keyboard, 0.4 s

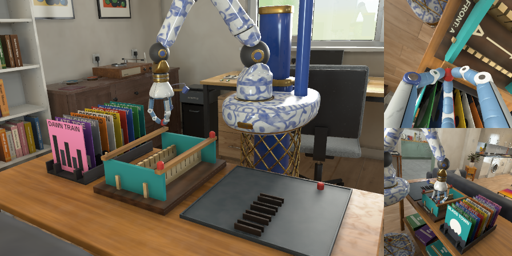R -122 345 1218, -1 100 0, -53 -1 -85, 14, tips 0 -15 146, 14 8 145, -13 8 145. Base. Camera 502, -1 30 95, 100 4 0

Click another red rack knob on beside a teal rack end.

> f3 s1 x14
